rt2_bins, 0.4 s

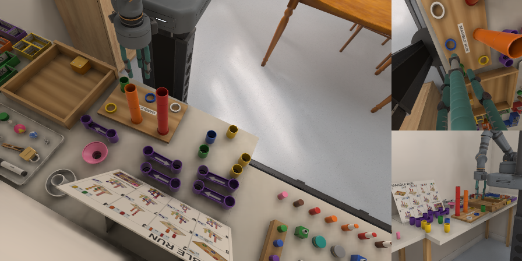R 255 63 162, 0 0 -100, 92 38 0, 49. Base. Camera 747 394 791, -49 -9 -87, -36 93 11

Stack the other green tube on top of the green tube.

0 136 199 123 128 129 130 156 128 128 128
